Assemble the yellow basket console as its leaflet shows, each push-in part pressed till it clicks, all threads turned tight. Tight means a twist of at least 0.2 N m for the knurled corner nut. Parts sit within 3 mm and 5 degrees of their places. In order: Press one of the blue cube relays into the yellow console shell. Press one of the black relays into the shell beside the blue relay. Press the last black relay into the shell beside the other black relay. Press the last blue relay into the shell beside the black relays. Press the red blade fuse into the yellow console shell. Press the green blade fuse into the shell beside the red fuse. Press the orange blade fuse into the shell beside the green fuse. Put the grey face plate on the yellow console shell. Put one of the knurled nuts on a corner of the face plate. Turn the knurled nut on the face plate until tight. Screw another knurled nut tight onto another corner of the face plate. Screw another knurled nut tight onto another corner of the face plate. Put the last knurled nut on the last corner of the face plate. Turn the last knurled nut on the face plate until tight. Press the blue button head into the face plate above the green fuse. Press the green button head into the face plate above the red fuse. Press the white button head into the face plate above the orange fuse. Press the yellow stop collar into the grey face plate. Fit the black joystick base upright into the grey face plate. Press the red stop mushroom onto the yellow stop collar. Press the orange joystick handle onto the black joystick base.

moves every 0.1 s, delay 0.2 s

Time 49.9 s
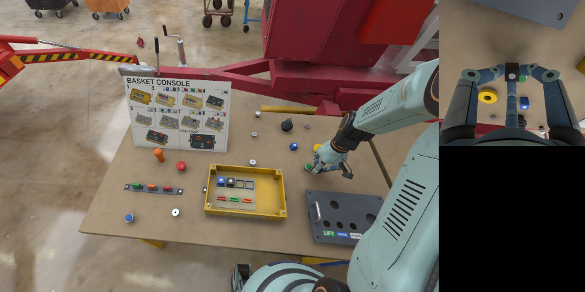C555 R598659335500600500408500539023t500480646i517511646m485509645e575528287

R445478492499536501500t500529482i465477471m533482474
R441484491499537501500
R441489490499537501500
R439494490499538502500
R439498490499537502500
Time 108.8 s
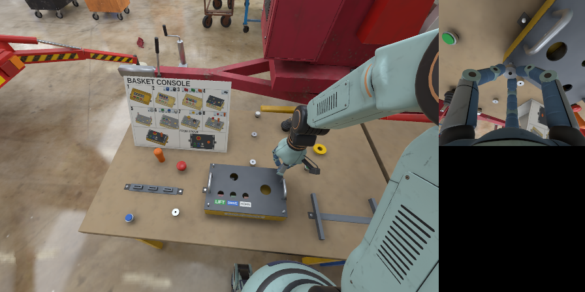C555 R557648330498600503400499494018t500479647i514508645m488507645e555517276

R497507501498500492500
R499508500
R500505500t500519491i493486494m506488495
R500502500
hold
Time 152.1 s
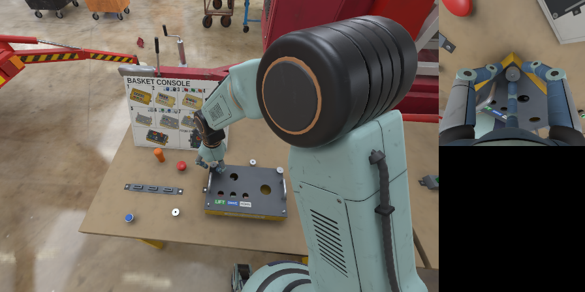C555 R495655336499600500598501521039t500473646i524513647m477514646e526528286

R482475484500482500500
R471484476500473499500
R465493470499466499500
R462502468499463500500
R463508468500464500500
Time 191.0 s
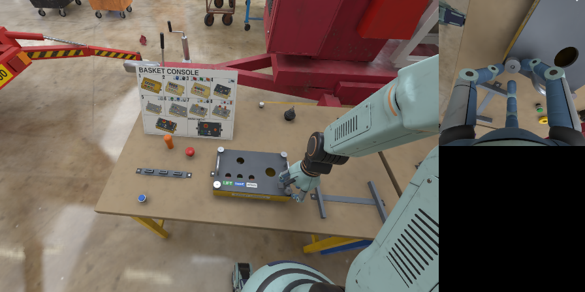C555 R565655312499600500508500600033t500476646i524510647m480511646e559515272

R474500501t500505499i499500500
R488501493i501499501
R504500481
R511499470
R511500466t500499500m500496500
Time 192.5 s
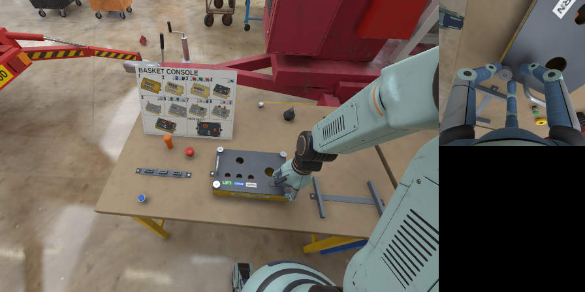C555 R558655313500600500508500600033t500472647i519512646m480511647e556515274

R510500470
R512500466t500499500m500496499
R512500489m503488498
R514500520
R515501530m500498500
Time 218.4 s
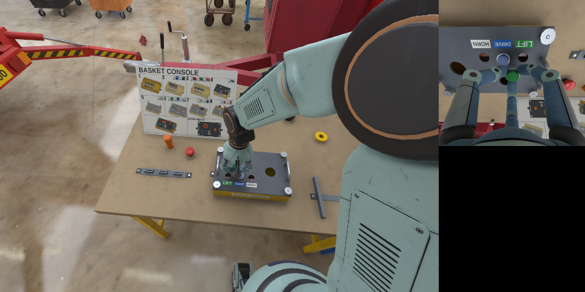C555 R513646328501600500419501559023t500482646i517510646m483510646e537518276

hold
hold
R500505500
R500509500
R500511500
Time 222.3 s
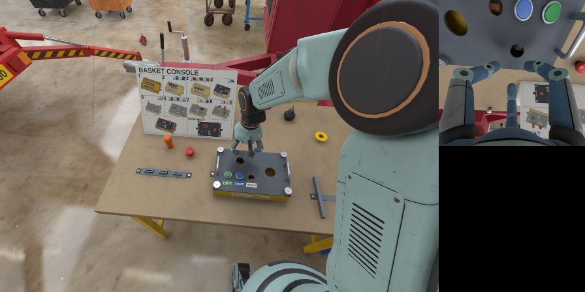C555 R526644350500600506413497550047t500469647i528516647m473516647e542523285

hold
hold
R500500499
B501500500
B510500500
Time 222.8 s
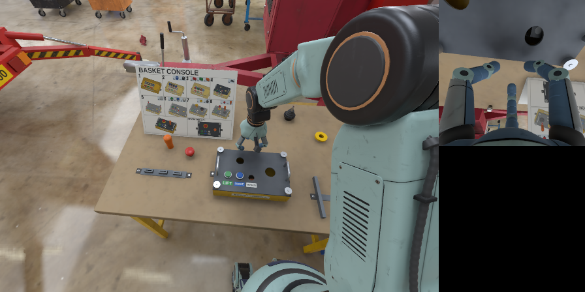C555 R531649356500600509412496547047t500469647i528516647m473516647e543526289

B525500500
B538500500
B544500500
B539500501
B527500501
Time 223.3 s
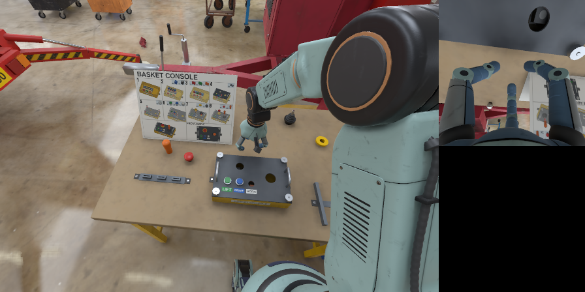C555 R531649357500600510412495547047t500469647i528516647m473516647e543526290

hold
hold
hold
hold
hold
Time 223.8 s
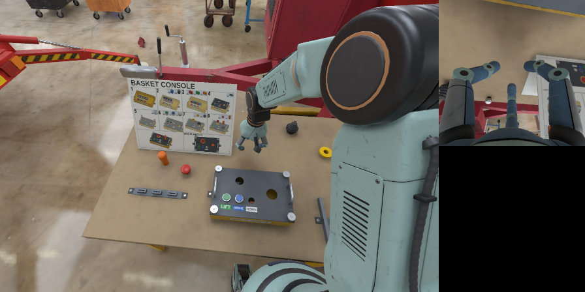C556 R531649356500600509412496547047t500469647i528516647m473516647e543526289

hold
hold
R504492509
R509486523501500500500
R516489538
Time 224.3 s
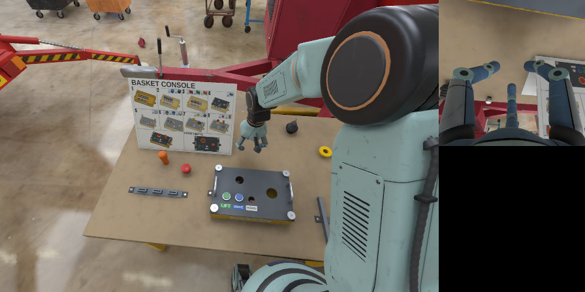C555 R531649356500600509412496547047t500469647i528516647m473516647e543526289

R521497549502500500500
R522503555503500501500
R523507556503500501500
R523510555503500500500
R523512554503500500500
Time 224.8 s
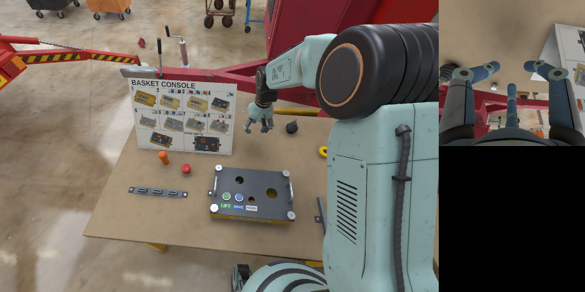C555 R540645377499599511412494547047t500469647i528516647m473516647e547535298

R523515554504500500500
R522518551
R516519540503500500500
R511518527
R505511515
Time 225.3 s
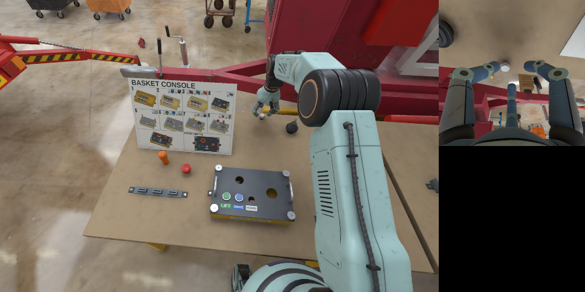C555 R553652407499599515412492547047t500469647i528516647m473516647e553561316

R501504505
hold
hold
R500506499501500500500
R500513497
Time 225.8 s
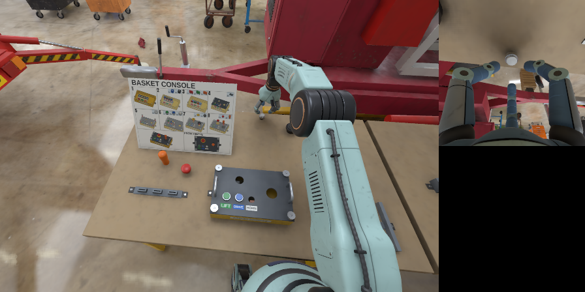C555 R556657414499599517412491547047t500469647i528516647m473516647e554572320

R500516497
R500516499
R500516500
R500515500
R500509500
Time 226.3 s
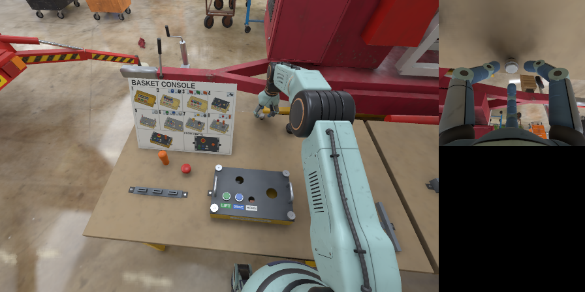C555 R556663413499598518412491547047t500469647i528516647m473516647e554574320

R500502500
hold
Rt500505500i495497500m505497500
hold
Rt500505500
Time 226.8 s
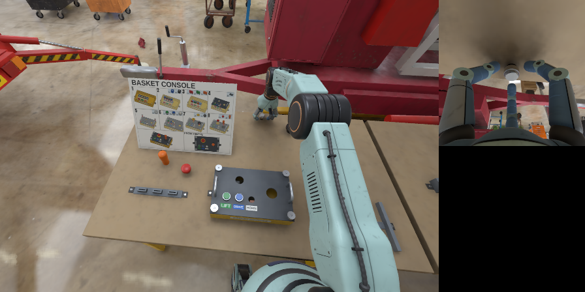C555 R556667413499598518412491547047t500469647i528516647m473516647e554576321

Rt500505500i495497500m505497500
Rt500505500i495497500m505497500
Rt500505500i495497500m505497500
Rt500505500i495497500m505497500
Rt500505500i495497500m505497500
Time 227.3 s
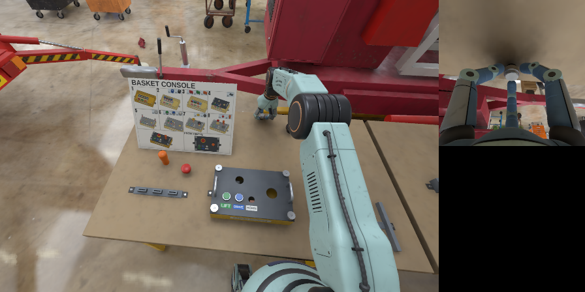C555 R556667413499598518412491547030t500477647i520512647m480511647e554576321

Rt500503499i496497498m505497498
Rt500510495i487492492m514492492
Rt500517491i478488486m522488486
Rt500519490i476487485m524487485
Rm523487485
hold
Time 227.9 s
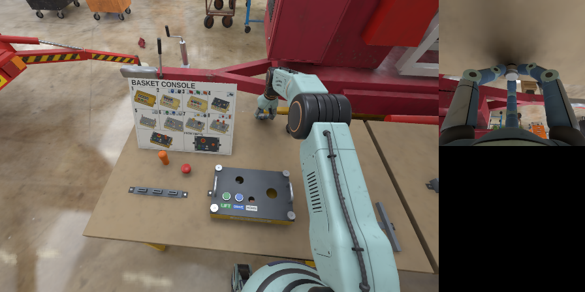C555 R556667413499598518412491547022t500481646i517510646m484509646e554576321

hold
R499486497
R498472491500502500500
R494471474500509500500
R489477456500517500500
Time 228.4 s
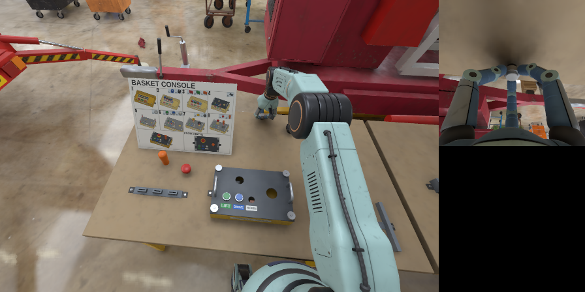C555 R555665412499598517412491547022t500481646i516510646m484509646e554574320

R486482447500521500500
R486485442499522500500
R486489441499522500500
R486490441499523500500
R485491440499523500500
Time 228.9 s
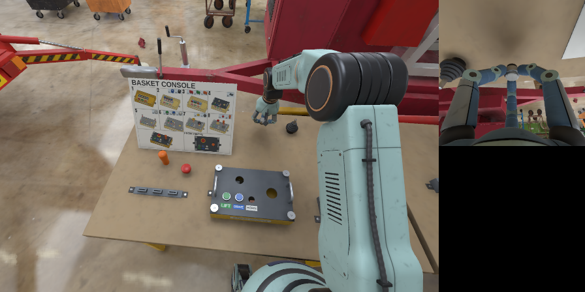C555 R550653390504598518430490571022t500481646i516510646m484509646e550544306

R485492440499523500500i478486486
R485493442498523501500
R485494442498523501500
R486495442499523500500
R486496441499522500500
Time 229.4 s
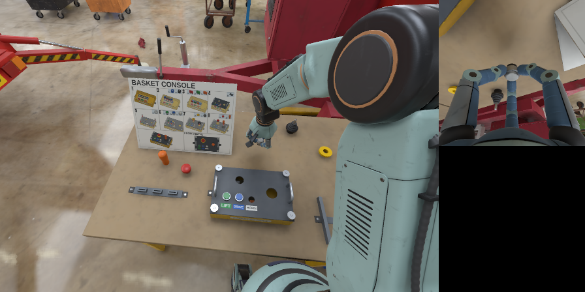C555 R542649357511598515466489594022t500481646i516510646m484509646e545525288

R485497440499523500500
R485498441498523500500
R486499441498523500500
R487501444499522500500
R489505455499517500500i478486486m524488485
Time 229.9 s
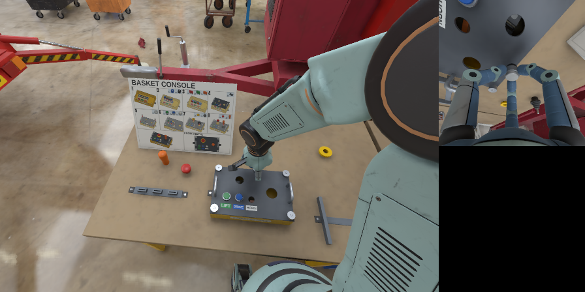C555 R533647325516598509508489599022t500481646i516510646m484509646e542515271

R492507468499511500500
R495505483499506500500
hold
hold
hold
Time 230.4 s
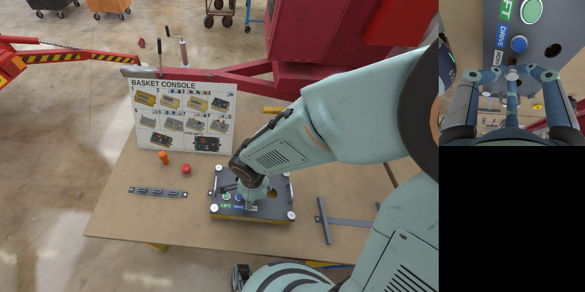C555 R528649303518598505535489593022t500481646i517510646m484509646e539512264

R502504501498500504500
R503507502498500507500
R503508502499500506500
R501508501
R500508500
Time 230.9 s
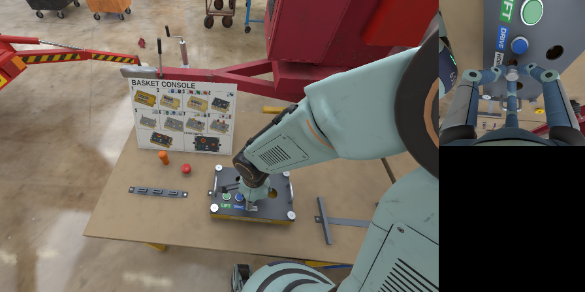C555 R529650303513599502535493593022t500481646i517510646m484509646e540512265

R500508500
hold
R500502500
hold
hold
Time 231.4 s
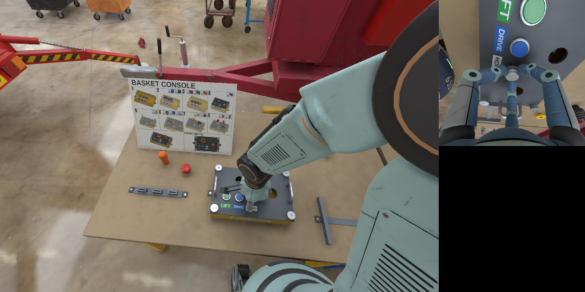C555 R529654304511599502536494593022t500481646i517510646m484509646e540514269

R500505500
R500508500
R500509500
R500511500
R500510500i477487486m522487486
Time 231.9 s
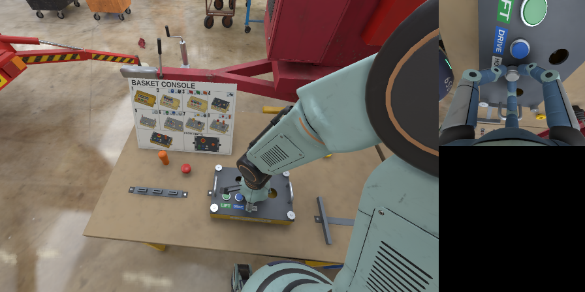C555 R529655304511599502535494593021t500482645i517510646m484510646e539514270

hold
hold
R501509500
R501510500
R501512500
hold
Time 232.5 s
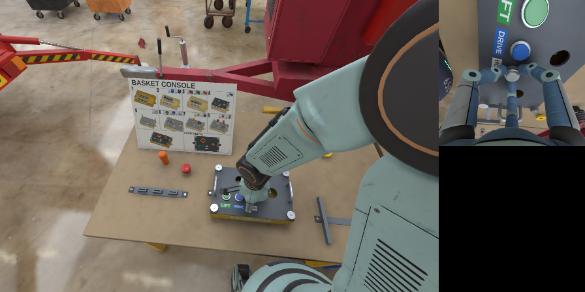C555 R529656304511599503535494593021t500482645i517510645m484510645e539515271

R501512501499500500500
hold
hold
R500506500t500512494i482489491m517490491
R500501500500500500500t500504499i494496498m506496498
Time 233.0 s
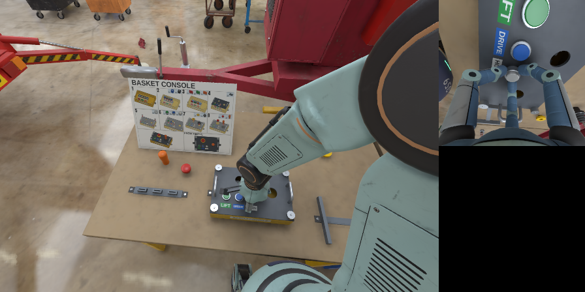C555 R528656304510599502535494593022t500482645i517510645m484510645e539515271

R500500500t500499500i501500500m499500500
Rt500498500i502502500m497502500
Rt500497499i503502499m497502500
hold
hold
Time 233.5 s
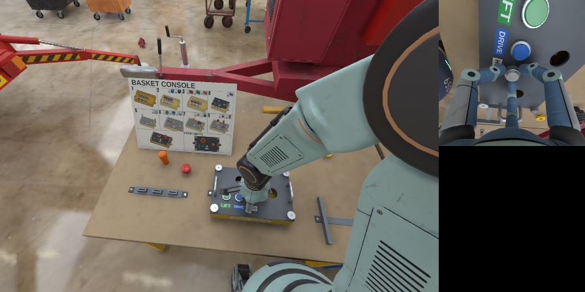C555 R529656304510599502535494593027t500479646i519511646m482511645e539514270

hold
R504485502t500493501i505503501m495503501
R509470506500499500500t500480501i516509501m483509501
R523468515500498501500t500481501i516509501m483509501
R536473524499497501500t500487501
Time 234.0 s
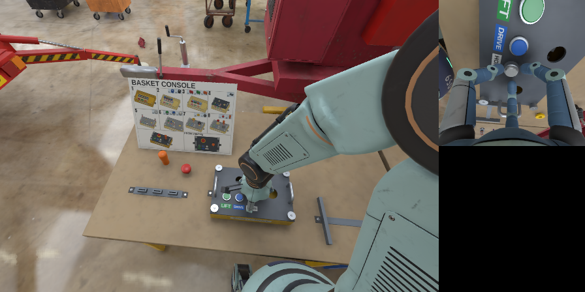C556 R530651304510599502535494594036t500474645i523514646m478513646e541513267

R544481530499496501500i506503500
R548487533500496501500t500498500m497502500
R551492534500496500500
R551496534500496500500t500499500
R552499534500496500500
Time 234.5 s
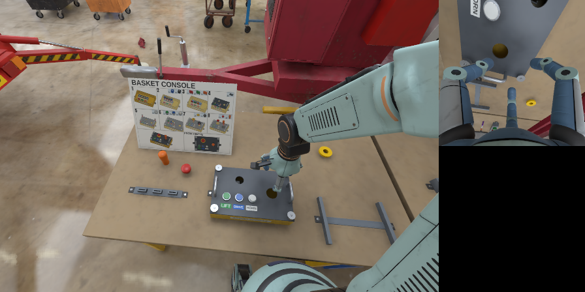C555 R551639318506600502529496596070t500457646i537522646m463521646e551510261

R553501534499496500500
R552504534499496500500
R551506534500496500500
R550509533500496500500
R551511533500497501500
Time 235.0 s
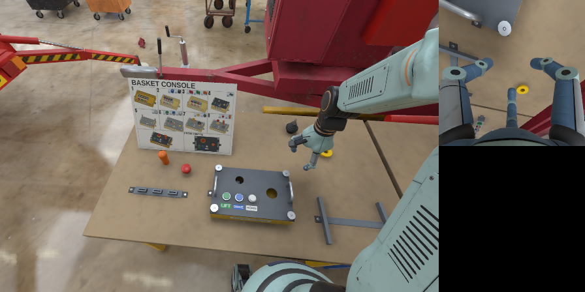C555 R580639336504600501521498598072t500456647i537522646m462522646e561516273

R550514533500497501500
R548518532500496500500
R547524531500496500500
R542528528500496500500
R530530520500497500500
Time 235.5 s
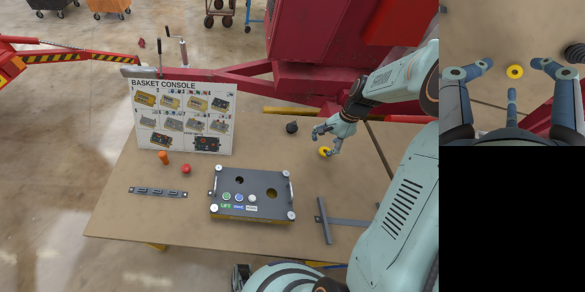C555 R607646354501600500514500599072t500456647i537522646m462522646e575530289

R517528511
R506518505501499500500
hold
R500501500
hold
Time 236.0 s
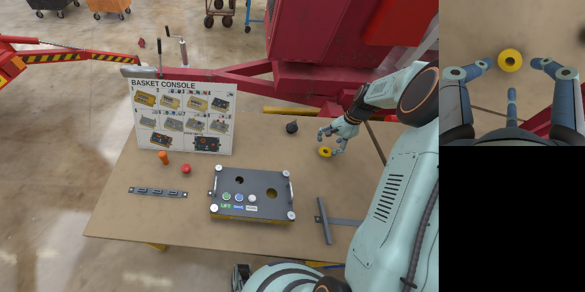C555 R619658361500600500510500599072t500456647i537522646m462522646e585545299

R500502499
R498511497
R497520495
R498522496
R499520498
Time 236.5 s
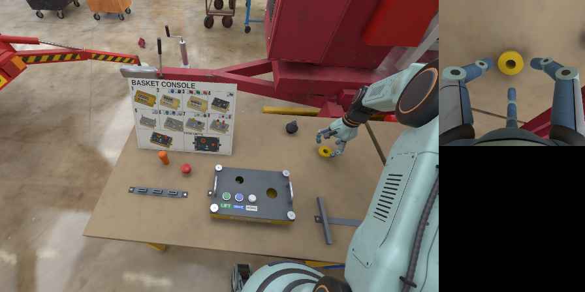C555 R618662360500600500510500599072t500456647i537522646m462522646e586546300

R499513500
hold
R500500500
Rt500505500i496498500m504498500
hold
Rt500505500i496498500m504498500
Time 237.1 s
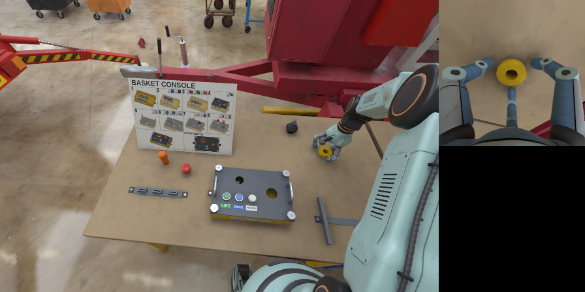C555 R618668360500600500510500599072t500456647i537522646m462522646e587549302

Rt500505500i496498500m504498500
Rt500505500i496497500m504498500
Rt500505500m504498500
Rt500505500i496498500m504497500
Rt500505500i496498500m504497500
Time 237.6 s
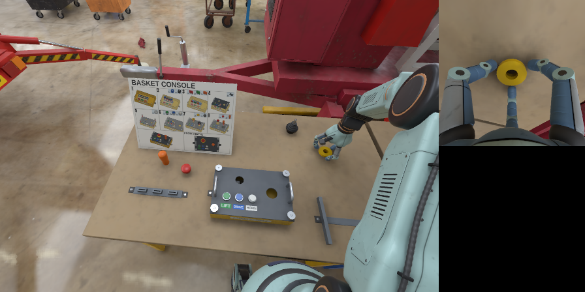C555 R618668360500600500510500599058t500464647i532519646m467519646e587549302

Rt500505500i496498500m504498500
Rt500502500i496498500m504498500
Rt500504499i496497499m505497499
Rt500511496i487492495m514491495
Rt500519493i478487490m522486490
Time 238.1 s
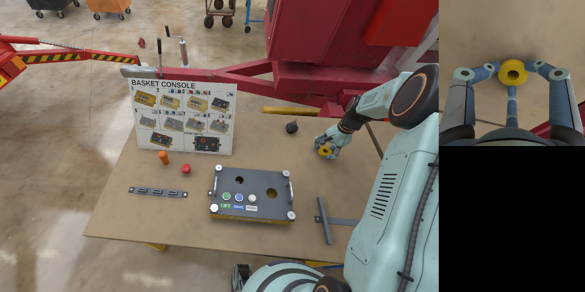C555 R618668360500600500510500599048t500469647i528516647m471517647e587549302

Rt500520492i476487489m524485488
hold
hold
R496485498
R489470496500498500500
R473468489500492500500
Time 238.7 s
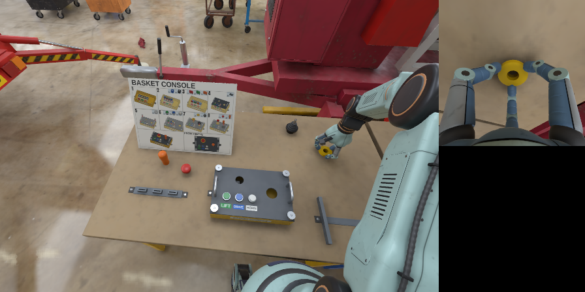C555 R618668360500600500510500599045t500471646i527515646m472516646e587549302

R456474482500486500500
R445478479500482500500
R442482478499482500500
R441485477499482500500
R441487476499481501500
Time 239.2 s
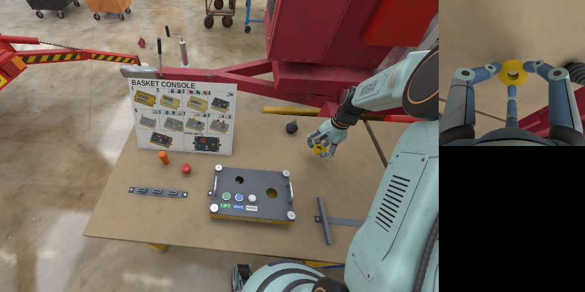C555 R600654353500600501492499600045t500471646i527515646m472516646e575533293

R440488476499481501500i476489489
R440490476499481501500
R439491476500481501500
R439493477500482501500
R439495477499482501500
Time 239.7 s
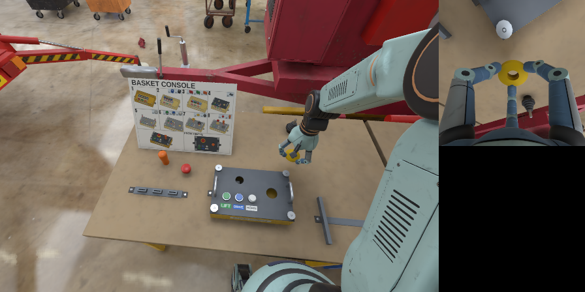C555 R567647340501600500458500591045t500471646i526515646m472516646e559521282

R439497476499481501500
R440500477499481501500
R443504478499482501500
R455511483499487501500
R469515488500491501500
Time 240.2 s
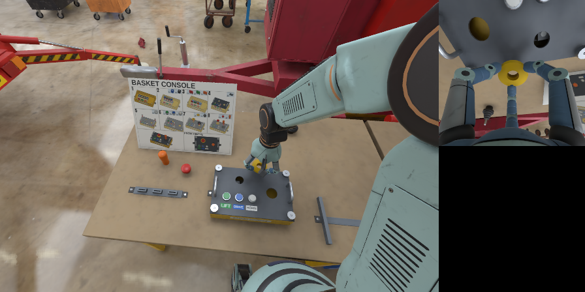C555 R534645328501600501429500570045t500471646i526515646m472516646e546515273

R485510494500495501500
R495504498
hold
hold
R501504498
